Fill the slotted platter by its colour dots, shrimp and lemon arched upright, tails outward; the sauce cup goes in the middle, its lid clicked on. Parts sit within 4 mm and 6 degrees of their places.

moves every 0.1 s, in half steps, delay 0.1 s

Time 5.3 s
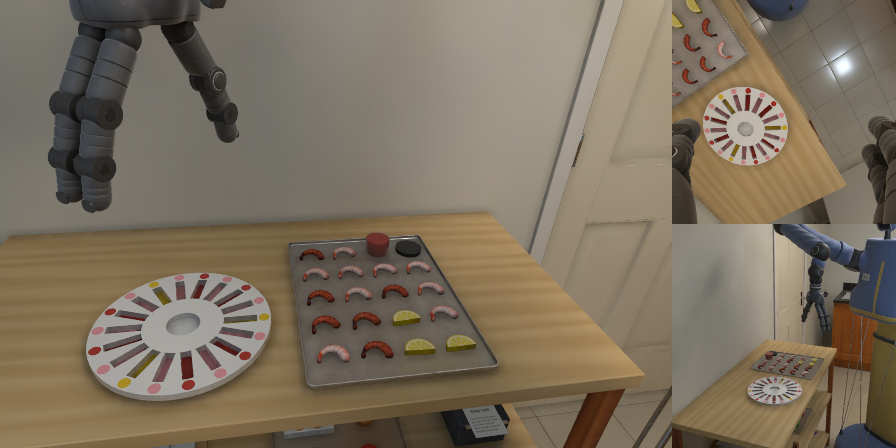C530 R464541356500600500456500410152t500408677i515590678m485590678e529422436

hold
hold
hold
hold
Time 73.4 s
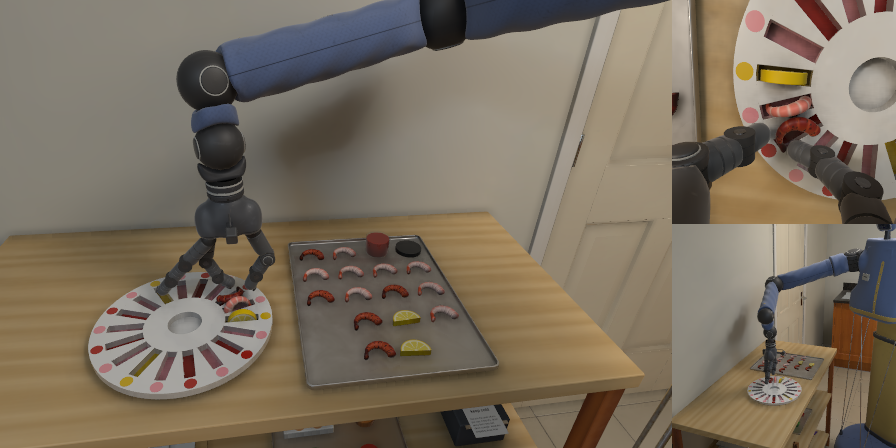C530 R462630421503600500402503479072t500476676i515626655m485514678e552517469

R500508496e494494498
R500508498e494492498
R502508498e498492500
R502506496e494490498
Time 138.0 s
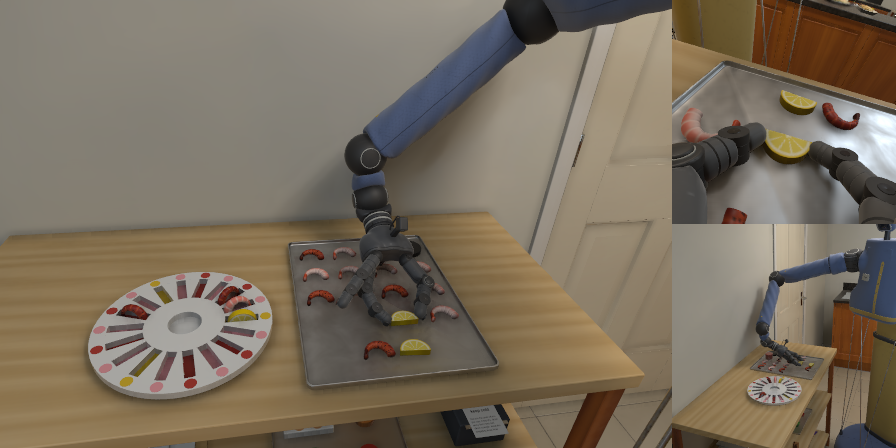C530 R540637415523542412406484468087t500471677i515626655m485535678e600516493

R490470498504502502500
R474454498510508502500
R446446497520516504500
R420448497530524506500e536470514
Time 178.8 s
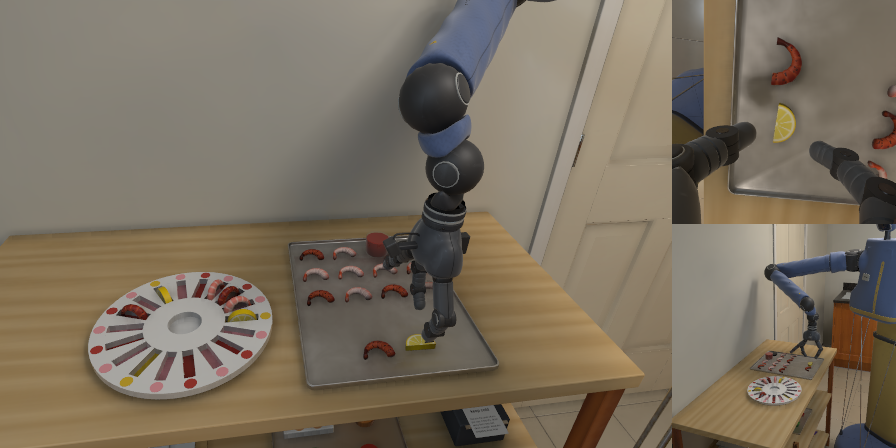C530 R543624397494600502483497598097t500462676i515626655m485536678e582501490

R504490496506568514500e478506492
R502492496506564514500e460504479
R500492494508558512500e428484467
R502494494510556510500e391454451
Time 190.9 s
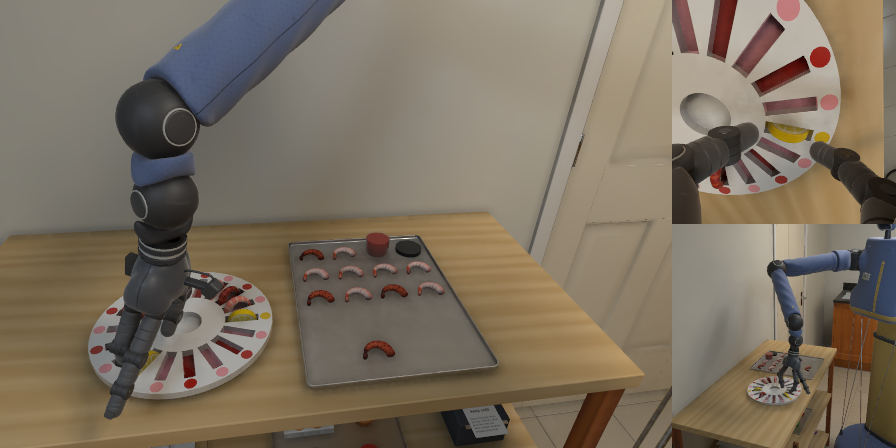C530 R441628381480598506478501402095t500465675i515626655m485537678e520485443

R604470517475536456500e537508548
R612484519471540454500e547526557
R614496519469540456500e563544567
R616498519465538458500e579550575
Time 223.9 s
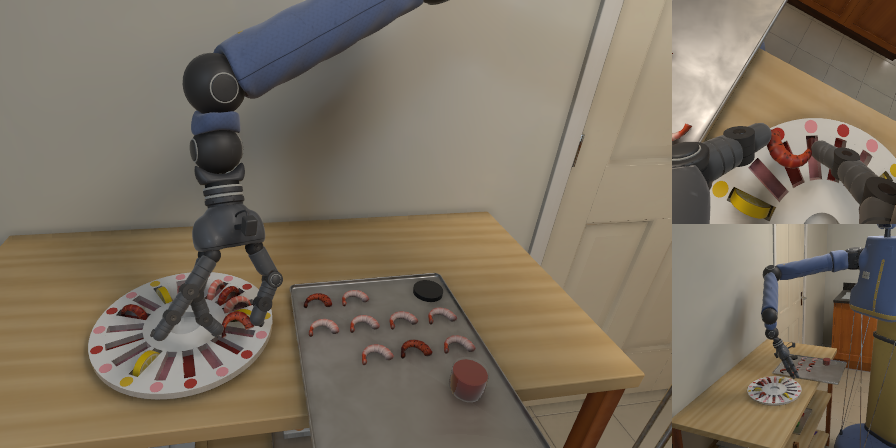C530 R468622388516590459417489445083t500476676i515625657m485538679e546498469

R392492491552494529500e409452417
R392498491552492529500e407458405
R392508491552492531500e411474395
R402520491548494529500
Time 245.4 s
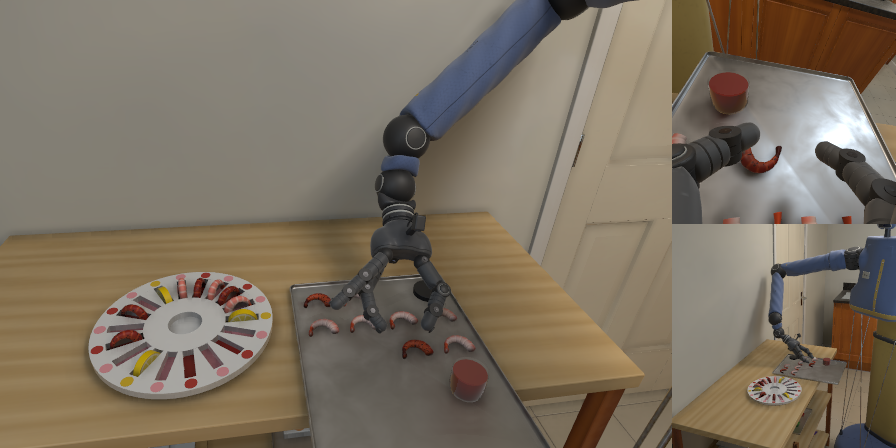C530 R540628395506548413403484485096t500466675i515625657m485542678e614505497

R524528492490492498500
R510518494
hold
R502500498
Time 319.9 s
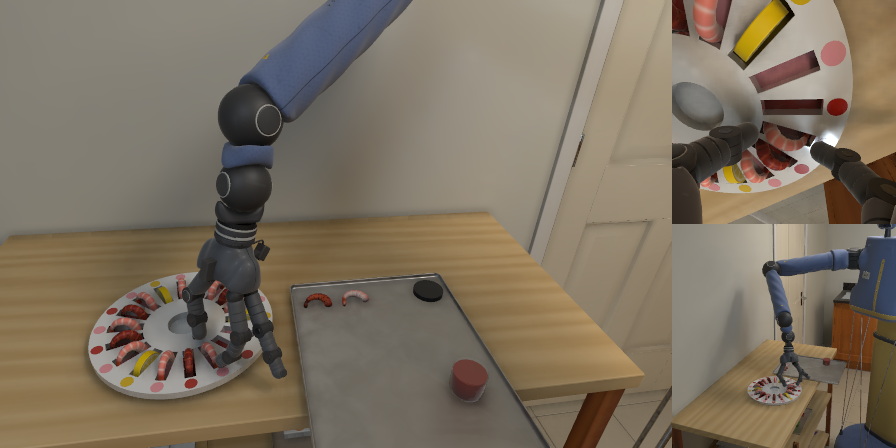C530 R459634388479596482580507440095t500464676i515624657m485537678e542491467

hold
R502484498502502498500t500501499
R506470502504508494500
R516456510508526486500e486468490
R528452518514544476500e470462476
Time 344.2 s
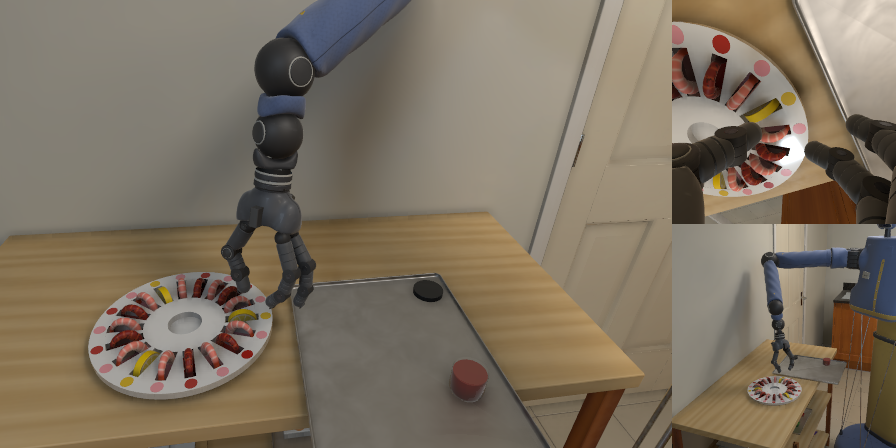C530 R480621410485597483584503446058t500467677i515565678m485531678e563479483

R570494527506592492500i500487500e552514529
R568502527504590492500i500488500e544516523
R572504529502590490500i500488500e538514518
R572502531502590490500i500488500
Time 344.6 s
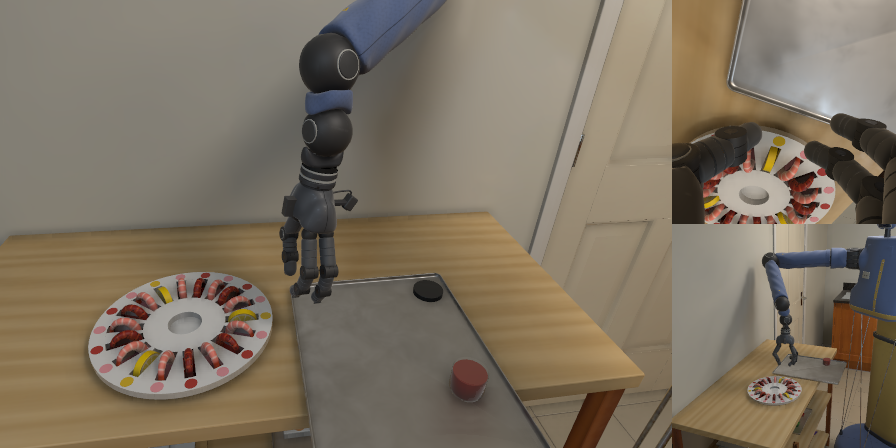C530 R495621417484599496531501405051t500467677i515550678m485531678e573482488

R572502533500592490500i500488500
R574502533498594488500i500488500e538514514
R576504533496596488500i500488500e536510512
R576510535496600490500t500504499i500500499m500497500e550516519
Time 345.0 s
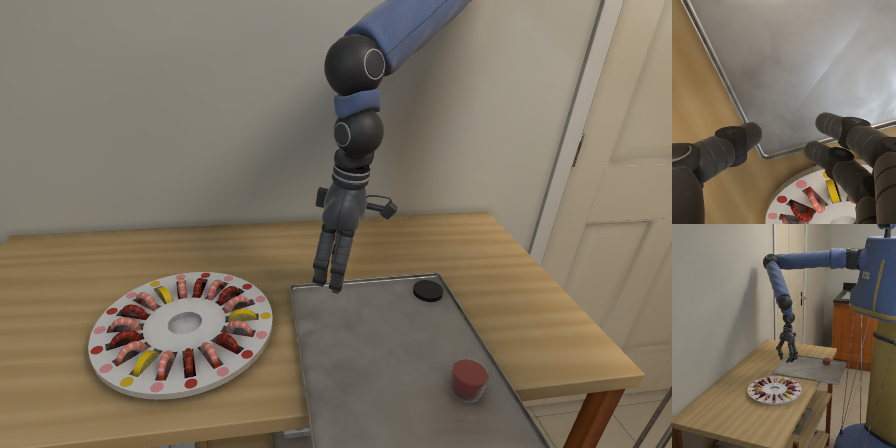C530 R509622424490599503470500404044t500467677i515537678m485531678e580484491

R580520537494604492500t500501500i500501500m500499500e564524521
R580530537492602492500t500499500i500497500m500501500e576528523
R576542535492596494500m500501500e578534521
R556544531494574496500
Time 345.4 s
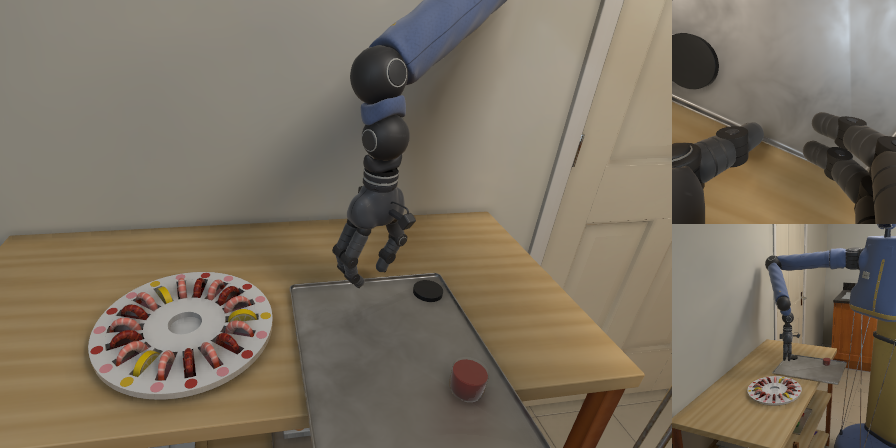C530 R528629433499600502409499459042t500468676i515533678m485531678e597490496

R538542522496548498500
R516530522498524500500
R500518532500508500500
R491506546
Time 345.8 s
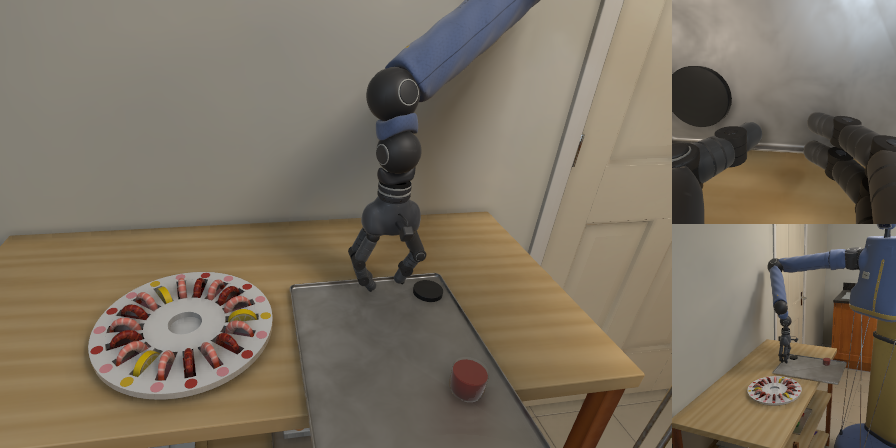C530 R532637440500600500402500481041t500467676i515531678m485531678e604494497

R487500560e524490506
R487498570e524488506
R485498576m500501501e520488504
R485498574e518492504
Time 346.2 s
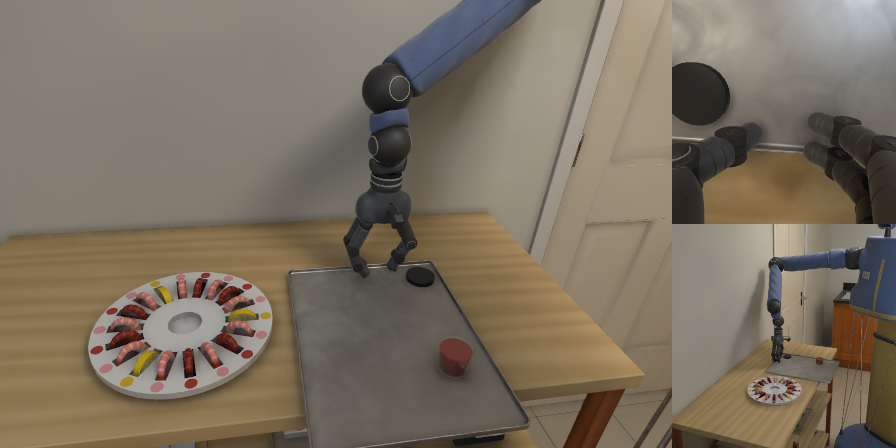C530 R530637454500600500402500481041t500467676i515531678m485530677e609492499

R485498574m500502501e516492504
R487498574e512494502
R487498572
R487498562m500502501
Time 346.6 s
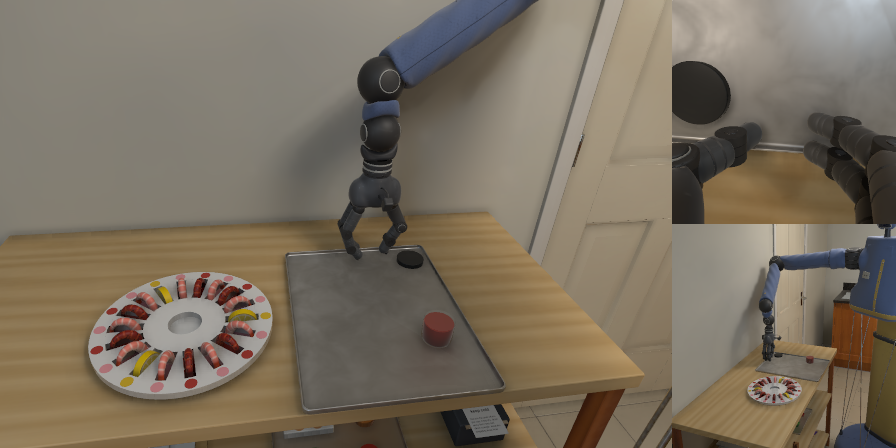C530 R527637469500600500402500481041t500467676i515531678m485530678e611490499

R489498550
R496492528
R500484508
R500480494
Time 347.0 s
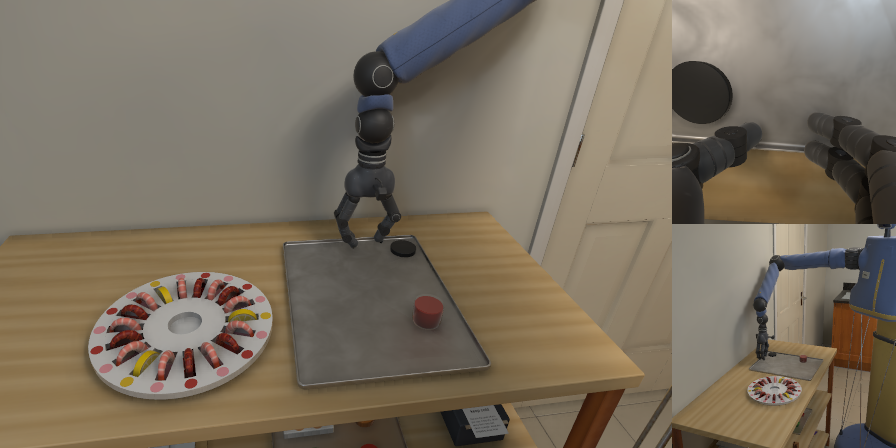C530 R525636478500600500402500481042t500467676i515531678m485532679e613489500

R500480490
R502486492m500500499
Rm500499499
hold
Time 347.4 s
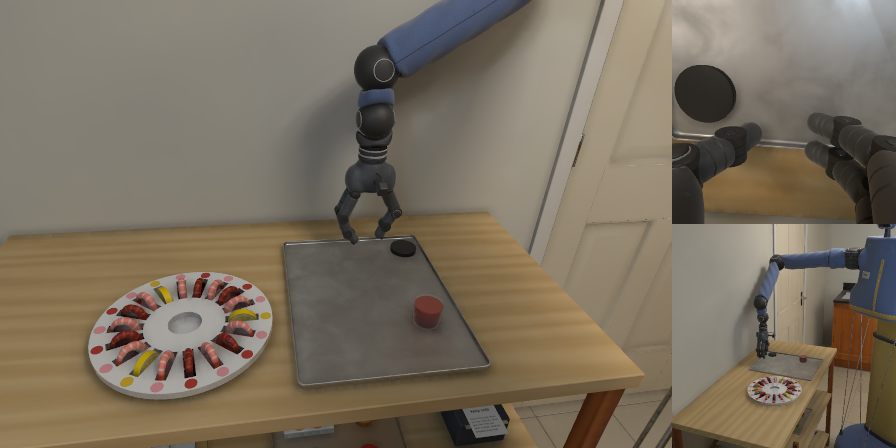C530 R525633477500600500402500481041t500467676i515531678m485531678e614489500

hold
R502482492t500493500i500506500m500506500
R506466484t500485500i500515500m500515500
R514452464t500484500i500516500m500516500e516480504
R527448440e518478504
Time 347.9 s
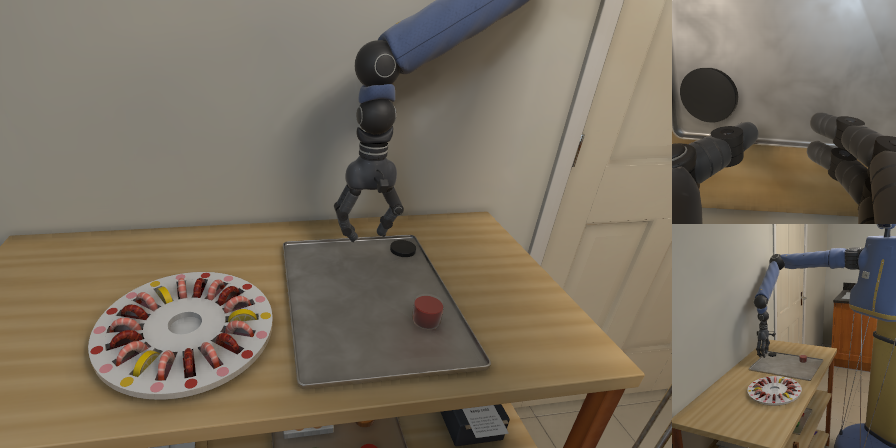C530 R526629475500600500402500481060t500458676i515540678m485540678e616486500

R537454416e516486502
R545468403e512494502
R547482395e502504500
R547486391e494508498
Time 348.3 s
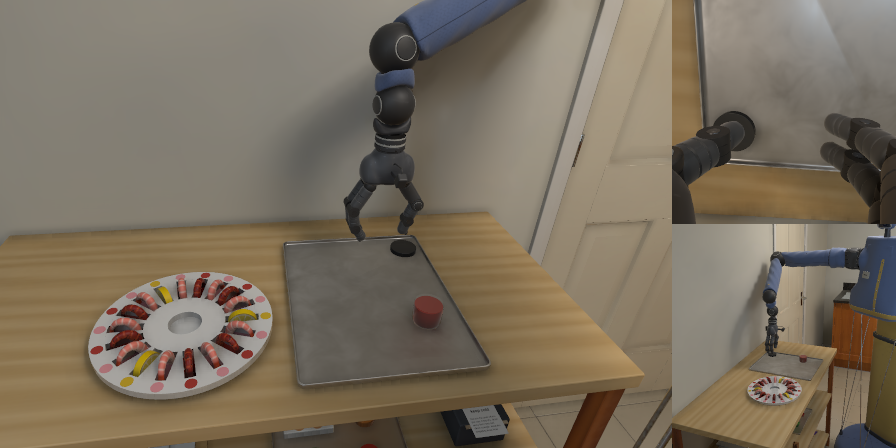C530 R533621460499600501402499481075t500450676i515547678m485548678e618484501

R547490389e486510498
R547492391e480512496
R549498391e474518496
R547504393e464522492
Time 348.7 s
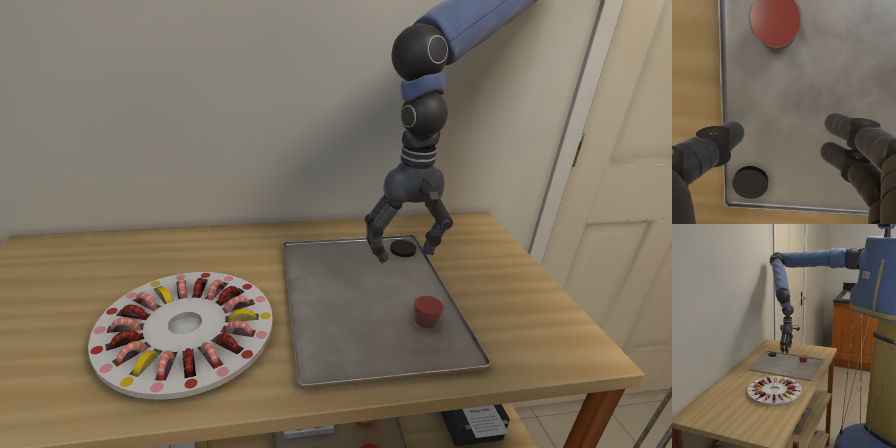C530 R544619434499600501402499481075t500450676i515548678m485548678e613486500

R541514407
R535522422
R523522450
R512514474
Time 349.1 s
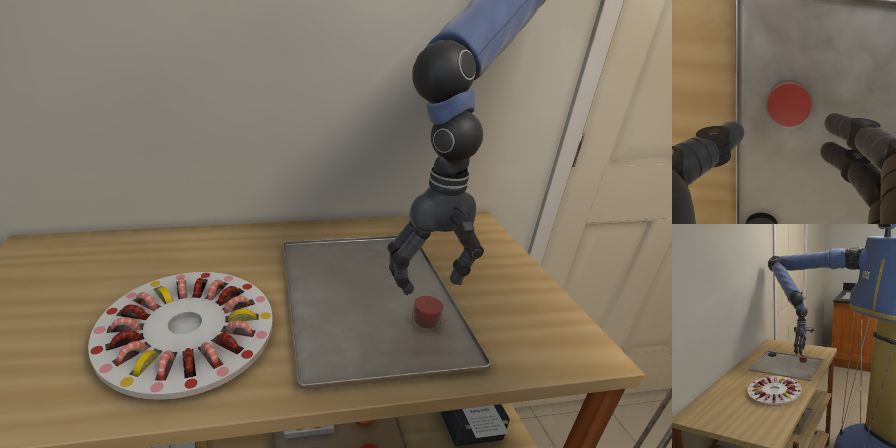C530 R552623415500600501402500481075t500450676i515548678m485548678e604493497

R504506490
hold
hold
hold
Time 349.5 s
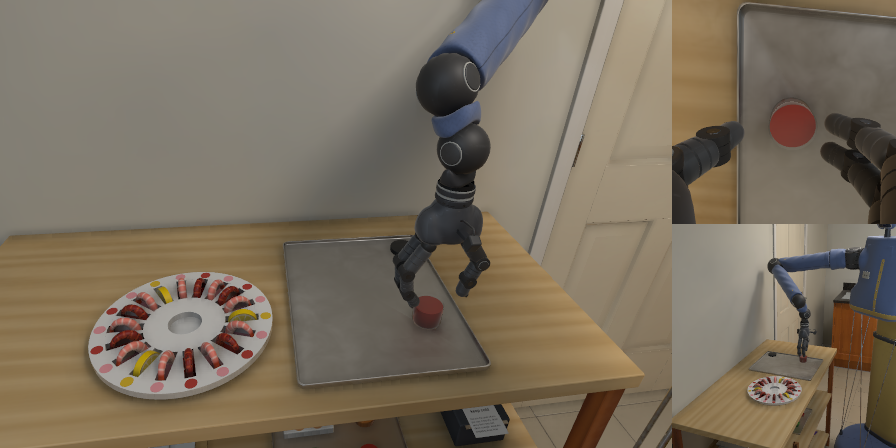C530 R553625414500600500402500481075t500450676i515548678m485548678e603494497

R496502498
R490510498500502500500
R490522496
R492530496
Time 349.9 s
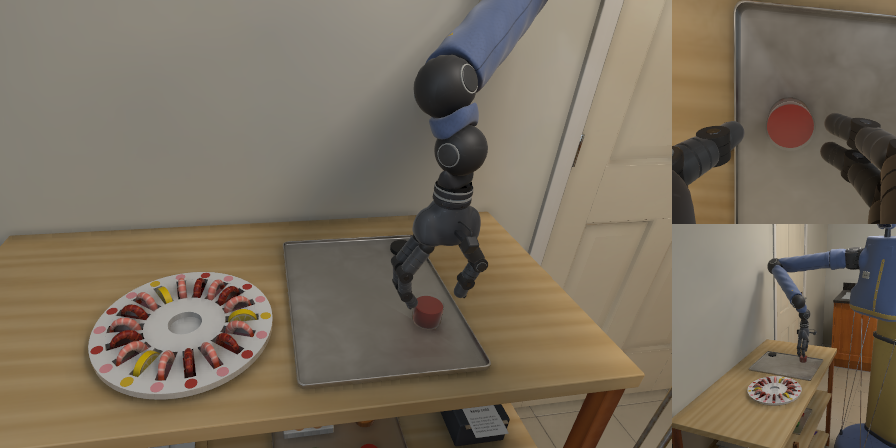C530 R552626414500600500402500481075t500450676i515548678m485548678e602494497

R496528498500500500500e500512498
R500520498
hold
R502500496
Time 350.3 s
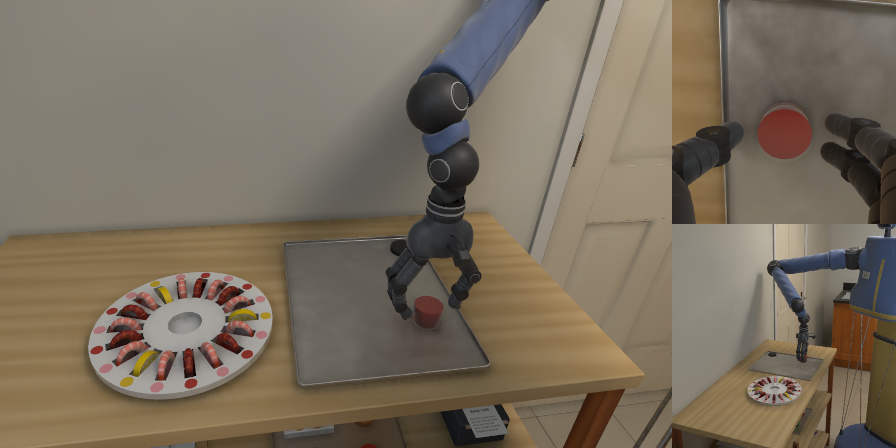C530 R551633414500600500402500482075t500450676i515548678m485548678e600498496

hold
hold
Rt500509500i500492500m500492500
Rt500512500i500488500m500488500
R502498498t500512500i500488500m500488500
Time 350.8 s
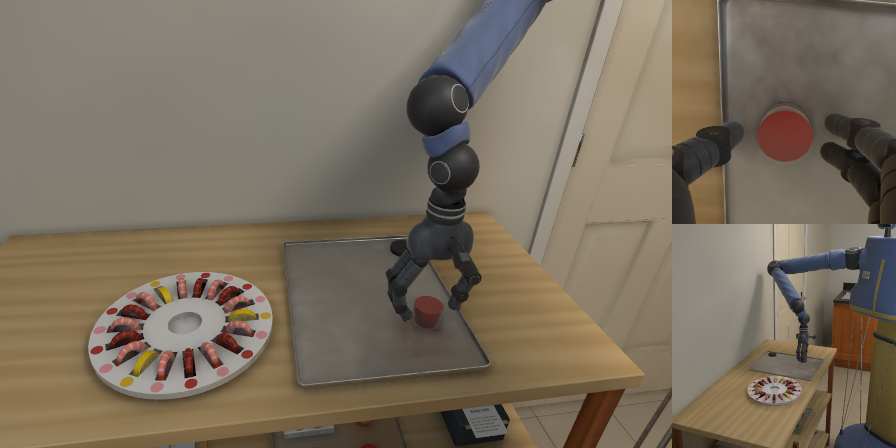C530 R551633414500600500402500482072t500452676i515546678m485546678e600498496

Ri500494500m500494500
hold
Rt500503500i500497500m500497500
Rt500504500i500495500m500495500
Rt500501500
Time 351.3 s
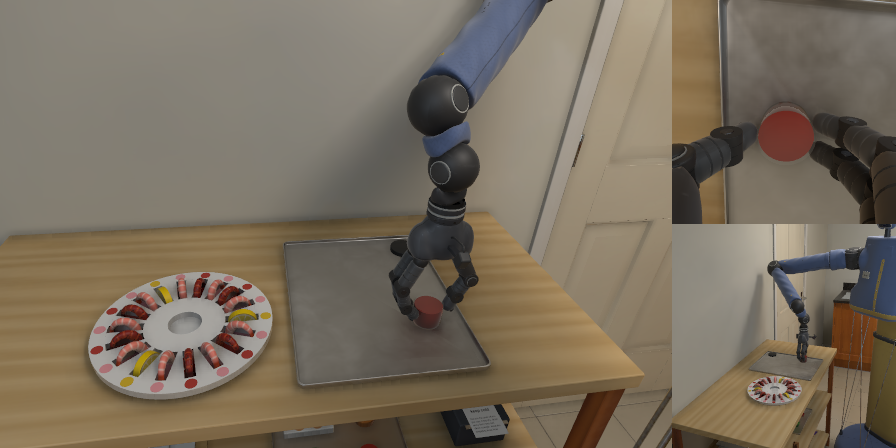C530 R551633414500600500402500482049t500464677i515535678m485535678e601498496

Rt500503499i500498499m500499499
Rt500508498i500496499m500497499
Rt500511497i500494498m500495498
Rm500494499
R498490496i500492499m500493499
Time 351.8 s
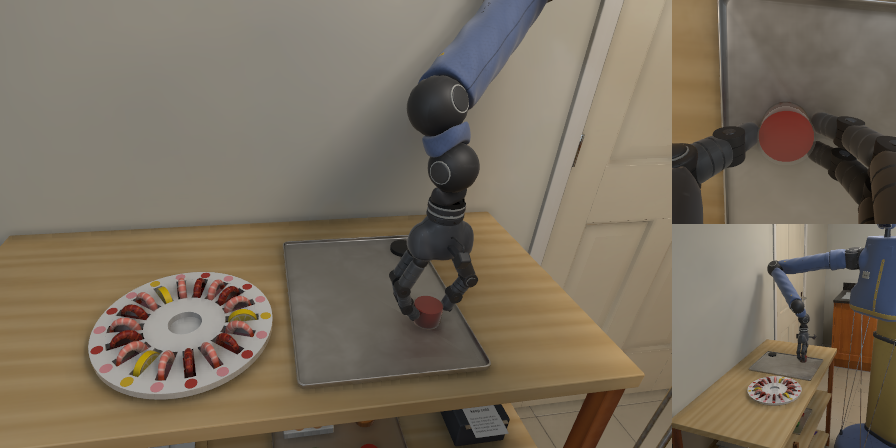C530 R551633414500600500402500482045t500466676i515534678m485534678e601498496

R496476496t500509498
R482462496
R458450493
R430452489e452470489
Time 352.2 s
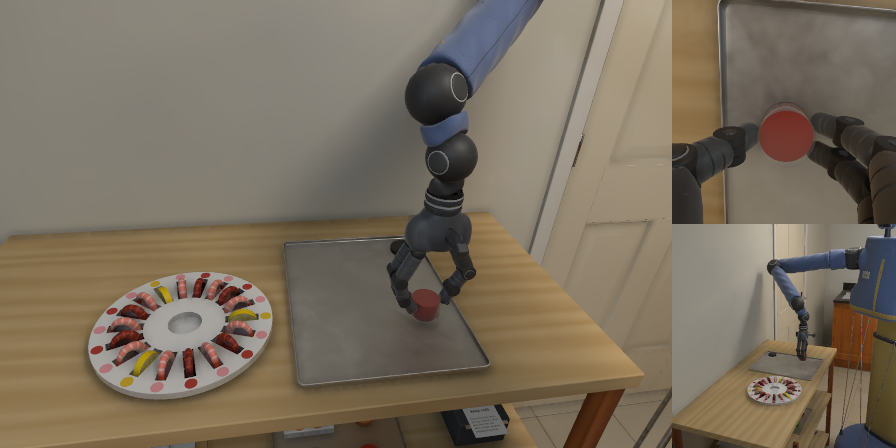C530 R546626414500600500402500482045t500466676i515534678m485533678e598494496

R408462485e430474481
R394472487e426482477
R388480485e424486473
R388486487e424490469
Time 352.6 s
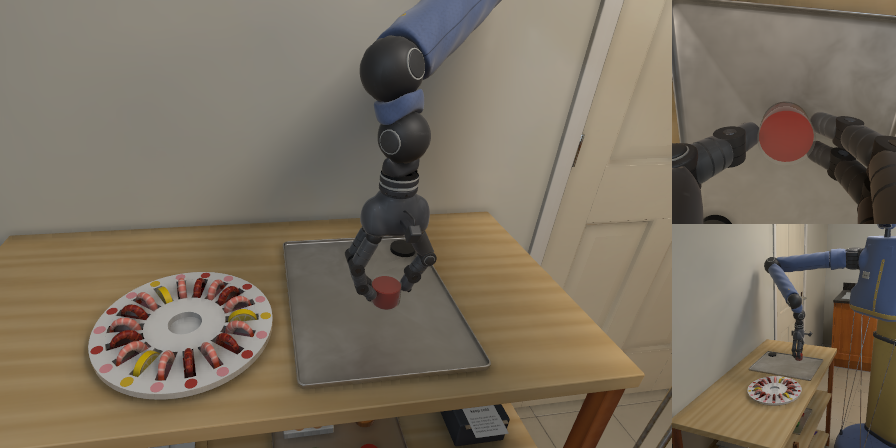C530 R524620411500600500402500482045t500466676i515534678m485533678e580490490

R388490487e426494467
R388492485e428498463
R390492485e430500461
R386492485e431498459
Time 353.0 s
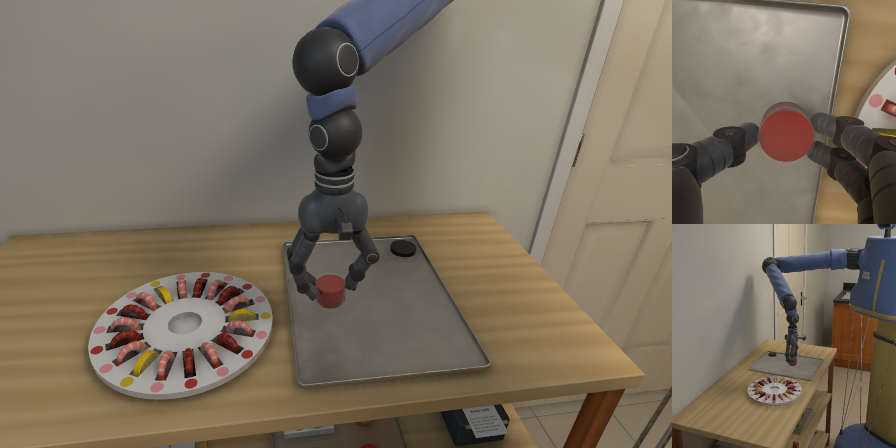C530 R500619409501600500402501482045t500466676i515534678m485533678e563488482

R386494485e431502455
R386492485e433502453
R388492485e435502451
R388496485e435504447
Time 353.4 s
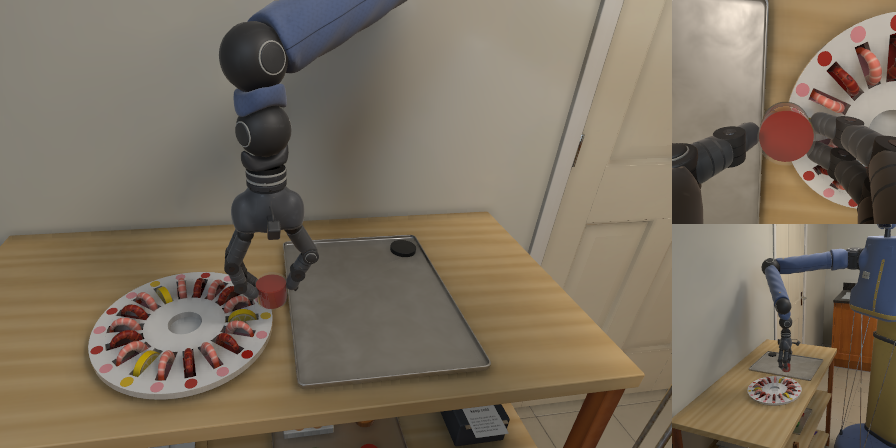C530 R474618406501600500402501482045t500466676i515534678m485533678e547488471

R390502485e433508441
R394510487e433514437
R400516487e441520437
R418522489e451524443
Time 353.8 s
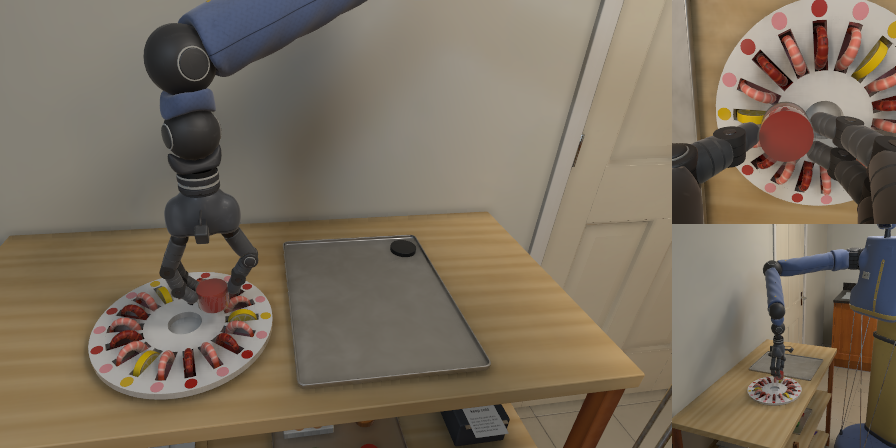C530 R451621404501600500402501482045t500466676i515534678m485533678e533490458

R444530491e465524456
R472532496
R492522498
R500512498
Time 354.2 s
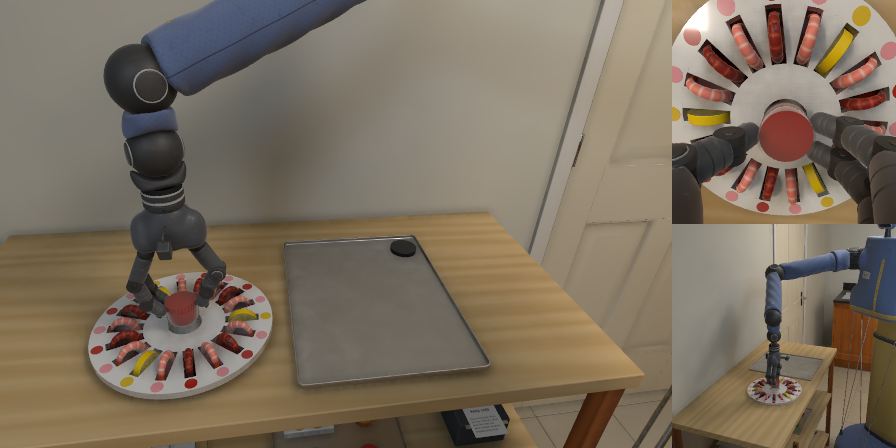C530 R442627403501600500402501482045t500466676i515534678m485533678e527494451

hold
hold
hold
R502498498
R504498500
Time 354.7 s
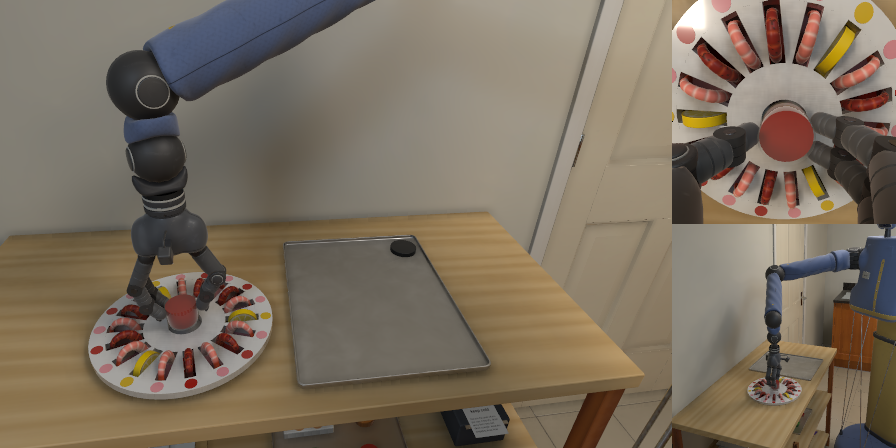C530 R442628403500600500402500482045t500466676i515534678m485533678e527495451

R504498502
R502502500
R500508498
R500510496
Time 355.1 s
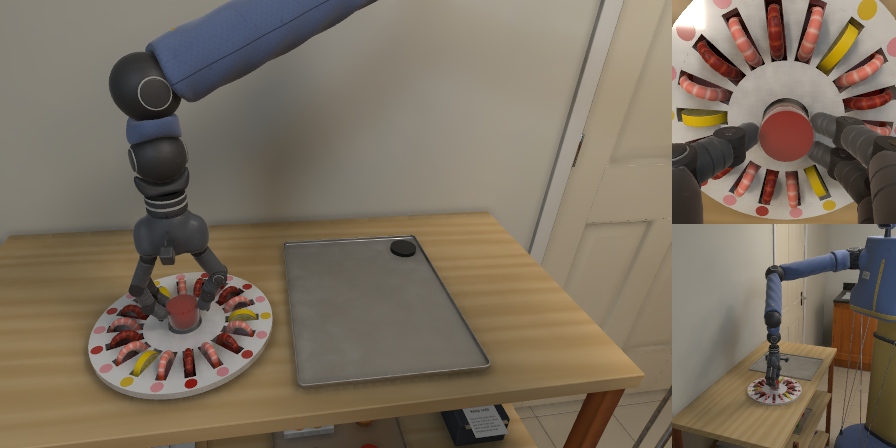C530 R443629404500600500402500482045t500466676i515534678m485533678e528496451

R502508496
R502508496
R502506498
R502504498
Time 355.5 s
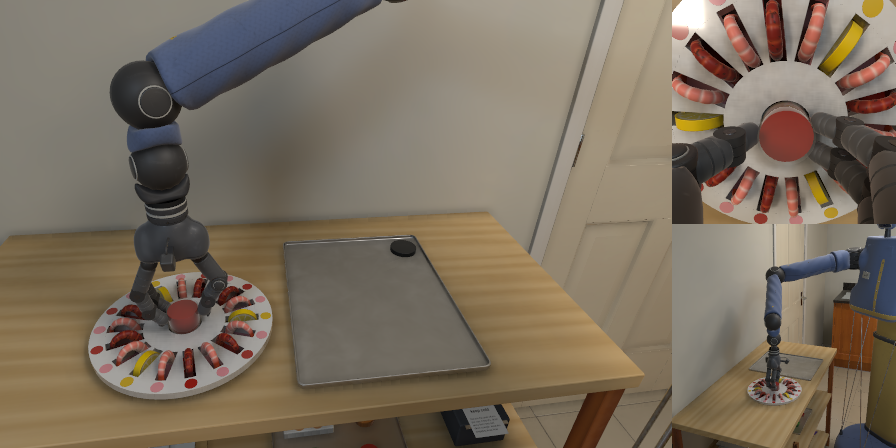C530 R443631404500600500402500482045t500466676i515534678m485533678e528497451

hold
R500500498
R500500498
R502502496
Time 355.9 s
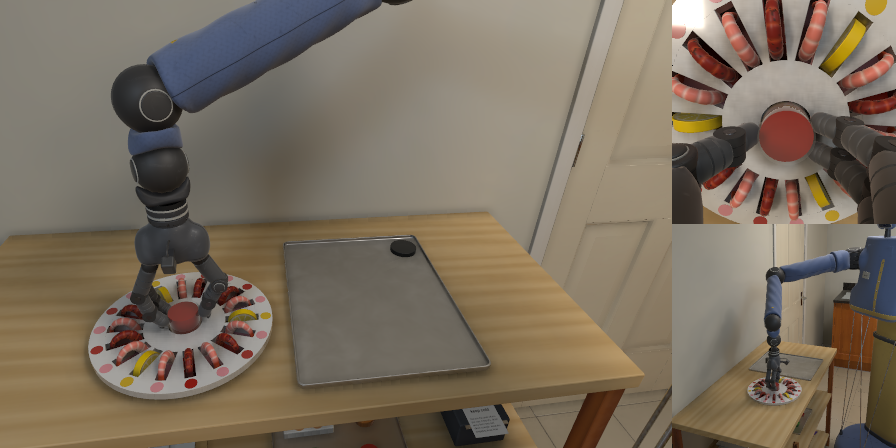C530 R443632404500600500402500482045t500466676i515534678m485533678e528498451

R502496498
R500494498
R500494498
hold
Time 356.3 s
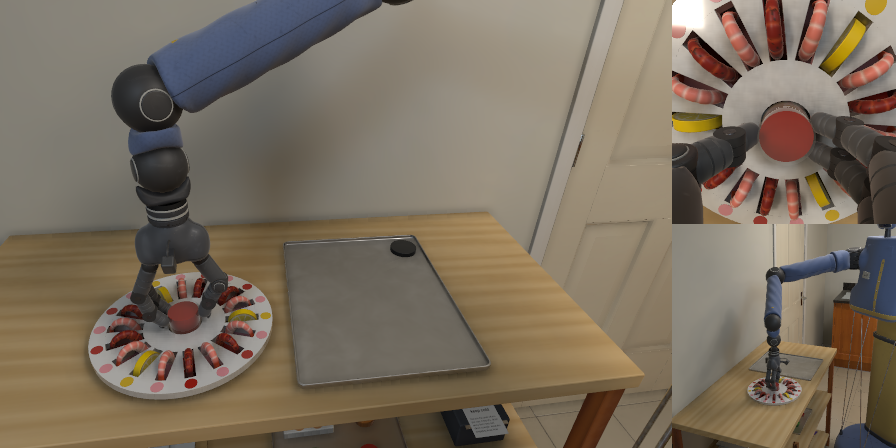C530 R443632404500600500402500482045t500466676i515534678m485533678e528498451

hold
hold
R502496496
Rt500508499i500492498
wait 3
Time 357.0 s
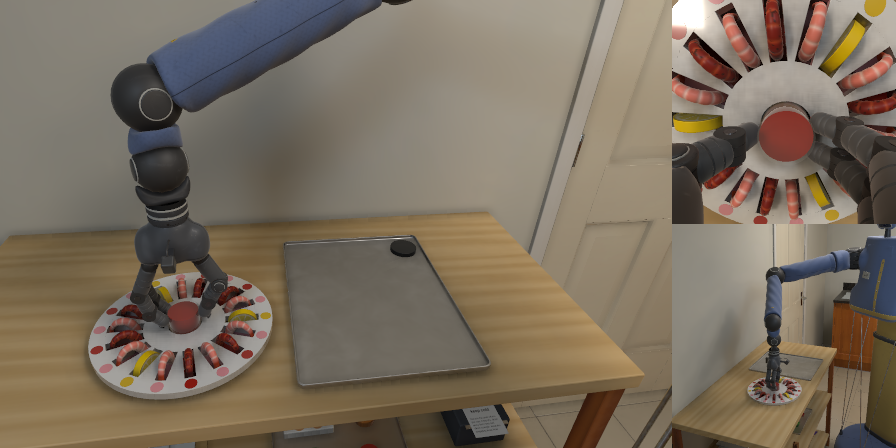C530 R443632404500600500402500482045t500466677i515533678m485533678e528498451

R502498498
R502500498
hold
hold
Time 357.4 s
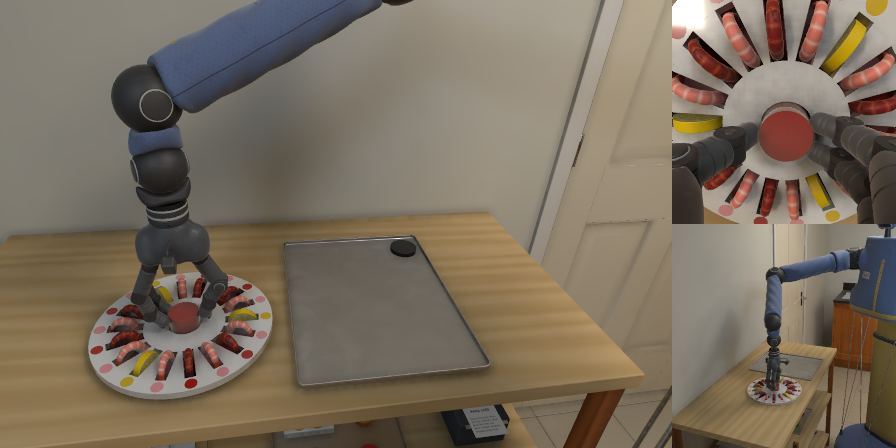C530 R443632404500600500402500482045t500466677i515533678m485533678e528498451

Rt500507498i500494498m500495499
Rt500502500i500498500m500498500
Rt500499500i500501500m500501500
Rt500498500i500502500m500502500
Rt500497500i500503500m500503500
Rt500496500i500504500m500504500
Rt500494500i500505500m500506500
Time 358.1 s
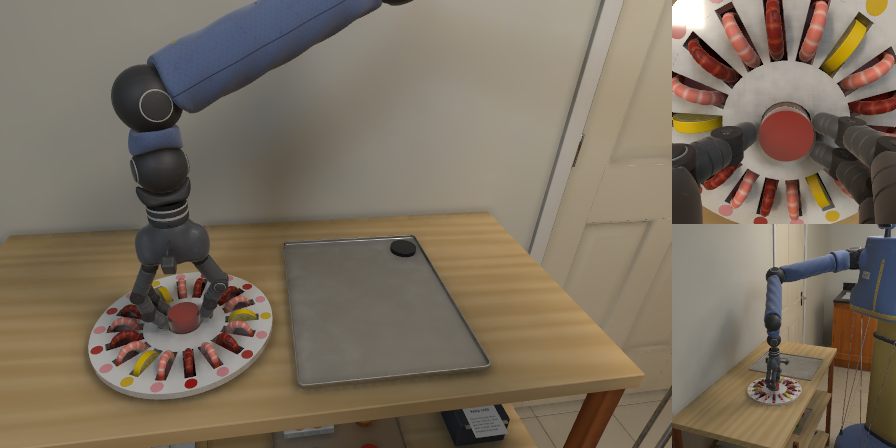C530 R443632404500600500402500482051t500463677i515536678m485536678e528498451

Rt500496500m500504500
Ri500502500
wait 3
R500496498
R500486498
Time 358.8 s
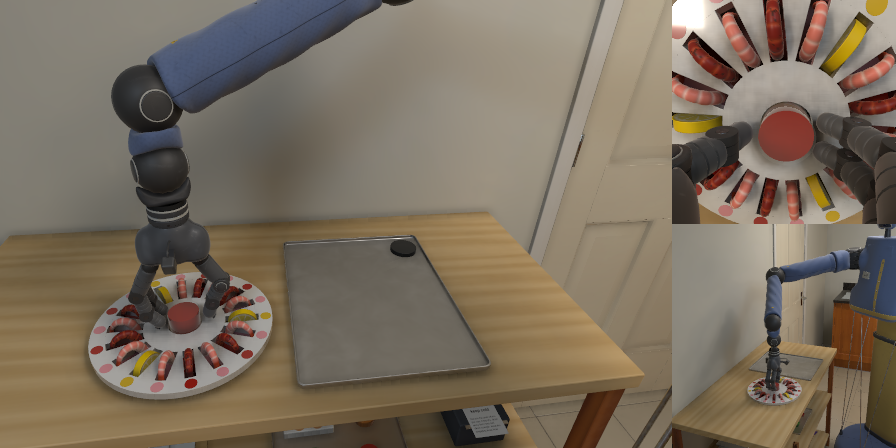C530 R443632404500600500402500482059t500459677i515540678m485540678e528498451

R504476498
R516462506500498500500
R532454516500494500500
R558456537500492500500
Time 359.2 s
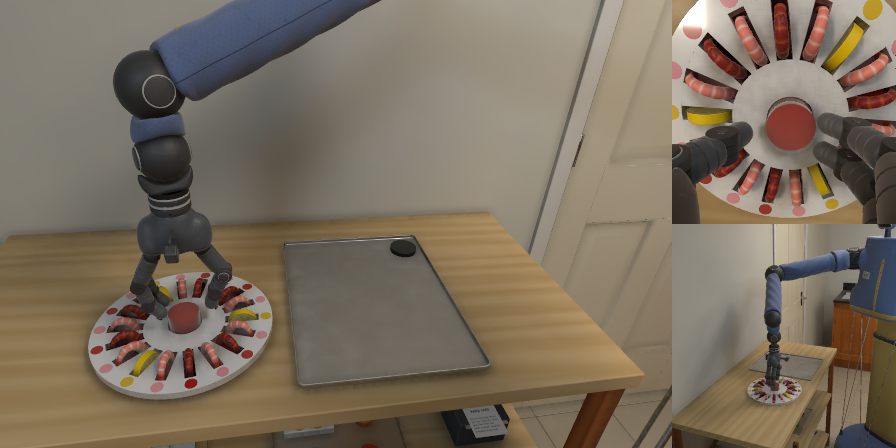C530 R445627405500600500402500481059t500459677i515540678m485540678e529495453

R579464553500490500500e561470567
R593474563500486498500e571472571
R599484565500486498500e581480571
R599492565498486498500e585486569
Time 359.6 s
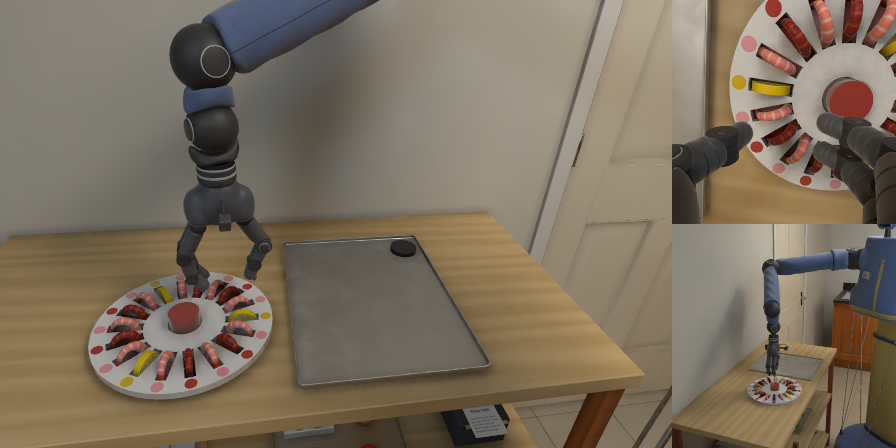C530 R465620419499600500404500471059t500459677i515540678m485540678e547487471

R597496565500486498500e587488563
R599498565500486498500e591492559
R599498565500486498500e595488557
R601500567500486498500e599492553
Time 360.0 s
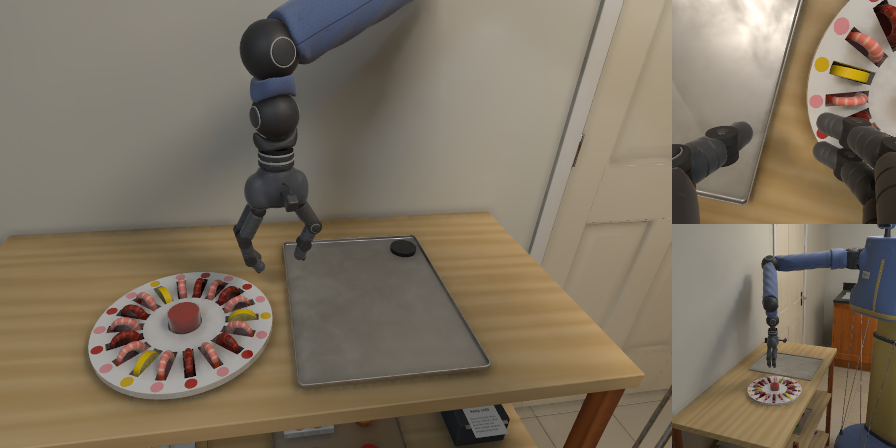C530 R487620434500600500408500461059t500459677i515540678m485540678e568484485

R599500567500486500500e599492547
R597500565500486500500e601492543
R601500565500486498500e606494539
R599498565500484498500e606494533
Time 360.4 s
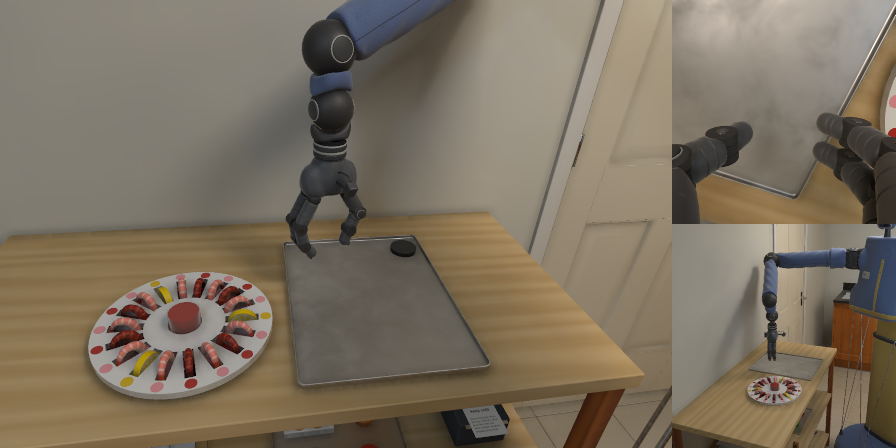C530 R506620447499600500412499452059t500459677i515540678m485540678e585482493

R599500567500484500500e610492529
R597506565500486500500
R597510565502488498500
R597518563502486498500
